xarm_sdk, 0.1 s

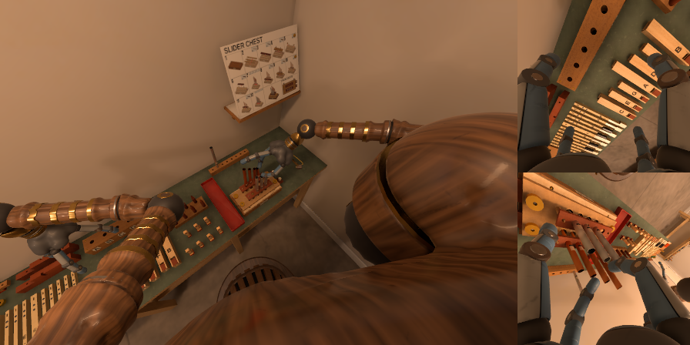R 533 -254 1012, 7 69 -72, 5 72 69, 195, tips 0 -115 178, 25 0 179, 0 139 161, -25 0 179. L 537 540 980, 0 0 -100, 0 -100 0, 195, tips 0 110 179, 110 0 179, 0 -110 179, -110 0 179. Base. Head -25 56. Camera 101 -32 1716, 50 -23 -83, -42 -91 0
right.set_servo_cartesian([532.8, -254.3, 1011.7, 136.3, 0.7, 175.0])
right.set_gripper_position(850)
right.move_thumb(0.0, -115.0, 177.8)
right.move_index(25.0, -0.3, 178.8)
right.move_middle(0.0, 139.4, 160.9)
right.move_ring(-25.2, 0.3, 179.0)
left.set_servo_cartesian([536.9, 540.4, 980.1, -179.9, 0.2, 0.0])
left.set_gripper_position(850)
left.move_thumb(0.0, 109.7, 178.8)
left.move_index(109.8, 0.0, 178.8)
left.move_middle(0.0, -109.8, 178.8)
left.move_ring(-109.8, 0.0, 178.8)
base.move(0.0, 0.0, 0.0)
head.move(-25.1, 56.2)

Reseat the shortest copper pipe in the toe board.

right.set_servo_cartesian([546.1, -259.7, 1012.5, 137.3, 0.7, 183.5])
right.set_gripper_position(849)
right.move_thumb(0.0, -115.5, 178.3)
right.move_index(25.3, -0.3, 179.1)
right.move_middle(0.0, 139.5, 160.8)
right.move_ring(-25.1, 0.3, 179.0)
left.set_servo_cartesian([536.4, 540.6, 980.3, -180.0, 0.1, 0.0])
head.move(-25.0, 56.2)
